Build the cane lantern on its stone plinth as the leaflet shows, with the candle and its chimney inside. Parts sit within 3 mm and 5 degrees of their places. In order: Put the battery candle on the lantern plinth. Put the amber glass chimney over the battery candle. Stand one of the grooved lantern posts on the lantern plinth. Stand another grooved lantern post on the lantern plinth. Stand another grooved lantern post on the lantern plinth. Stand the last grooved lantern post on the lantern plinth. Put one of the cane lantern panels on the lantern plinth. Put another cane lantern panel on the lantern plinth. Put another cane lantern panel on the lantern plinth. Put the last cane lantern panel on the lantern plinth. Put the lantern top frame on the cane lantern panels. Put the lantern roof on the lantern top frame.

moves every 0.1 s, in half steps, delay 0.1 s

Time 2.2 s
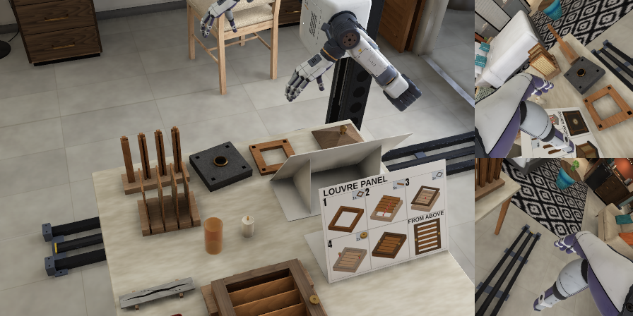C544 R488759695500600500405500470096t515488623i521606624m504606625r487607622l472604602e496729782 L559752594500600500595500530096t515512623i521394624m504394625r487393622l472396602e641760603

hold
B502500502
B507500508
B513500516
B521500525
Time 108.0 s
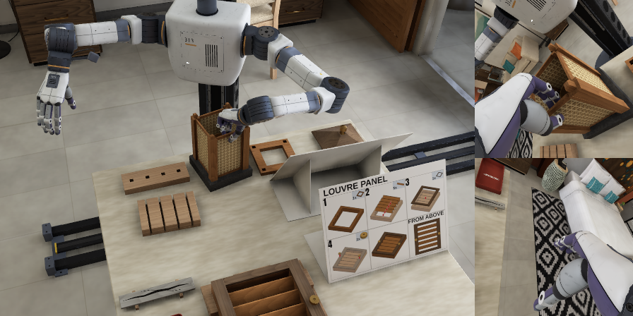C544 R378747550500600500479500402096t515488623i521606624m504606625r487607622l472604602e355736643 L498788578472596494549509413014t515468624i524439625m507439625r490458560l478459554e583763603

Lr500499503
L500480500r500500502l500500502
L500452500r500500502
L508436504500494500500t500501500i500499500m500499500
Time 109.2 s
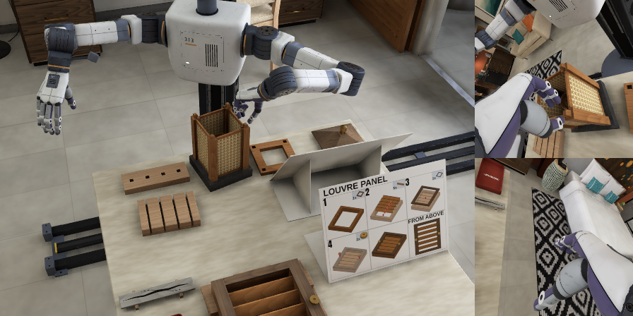C544 R378747550500600500479500402096t515488623i521606624m504606625r487607622l472604602e355736643 L515773587483598488578507438024t515473624i524434625m507433625r490459566l478461560e601756622

L558504535506462494500
L558504535506462494500t500504500i500497500m500496500
L558504535508460494500
L556506533508462494500t500504500i500497500m500496500
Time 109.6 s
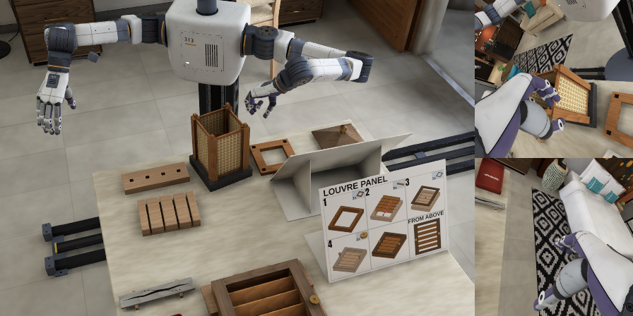C544 R378747550500600500479500402096t515488623i521606624m504606625r487607622l472604602e355736643 L526774594490599488592505461031t515476624i524430625m507430625r490459566l478461560e610754639

L556512533508462496500
L558518533508462496500t500504500i500496500m500497500
L558528533508460496500
L556540533508462496500t501504500i500496500m500497500
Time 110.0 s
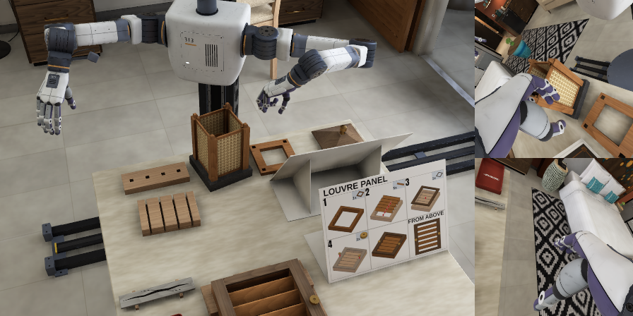C544 R378747550500600500479500402096t515488623i521606624m504606625r487607622l472604602e355736643 L539778602497600492600503491040t514480624i524426625m507426625r490459566l478461560e615752659

L554554531508464498500e506494606
L551566527508466498500t500503500i500498500m500497500e499494598
L543572524506472500500e494490584
L533576520506478498500i500499500
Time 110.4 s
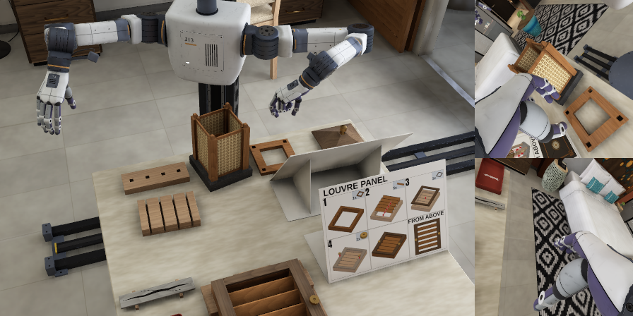C544 R378747550500600500479500402096t515488623i521606624m504606625r487607622l472604602e355736643 L549788607499600496599501512046t515483624i524423625m507423625r490459566l478461560e615750678

L525576515504482500500
L519576511502486500500t500501500i500499500
L516574507502490500500
L512570505502494498500
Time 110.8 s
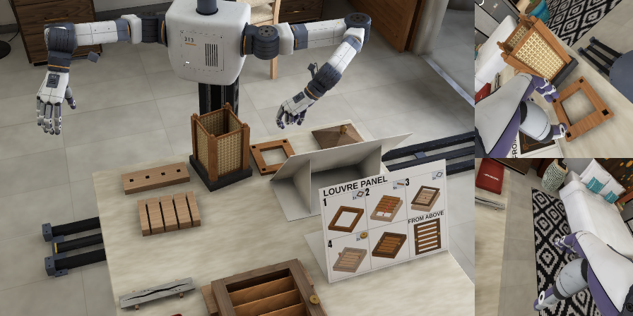C544 R378747550500600500479500402096t515488623i521606624m504606625r487607622l472604602e355736643 L553803610499600499597501524048t515484624i524422625m507422625r490459566l478461560e614747685

L508568504500494498500
L504566504500496500500
L504566502
L504564502
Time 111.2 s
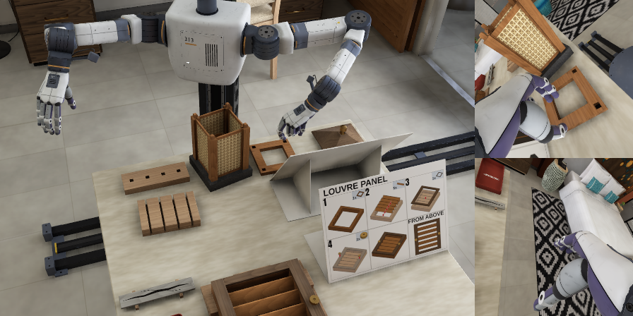C544 R378747550500600500479500402096t515488623i521606624m504606625r487607622l472604602e355736643 L555817611500600500596500527048t515485624i524422625m507422625r490459566l478461560e615747683

L502562502
L500546500
L500522500
hold
